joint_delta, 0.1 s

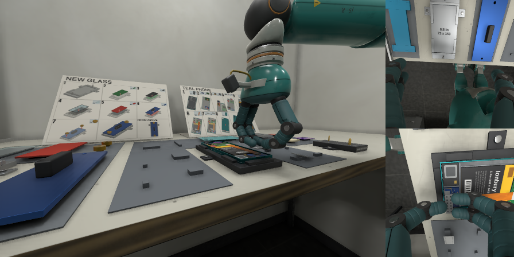R joints 100 92 -56 138 -75 90 -108, 358 -244 31, 0 0 -100, 100 -1 0, 5, tips 0 -12 129, 12 10 130, -12 10 131. L joints 139 86 -67 119 -53 108 -18, 367 217 214, 0 0 -100, 0 -100 0, 126, tips 0 75 145, 12 -74 147, -12 -74 147. Torso joints 363. Base. Camera 178 -33 89, 93 -36 -8, -36 -93 0

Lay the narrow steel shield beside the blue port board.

R487505495505487489501495t500502498i500498499m500498499 B500500500
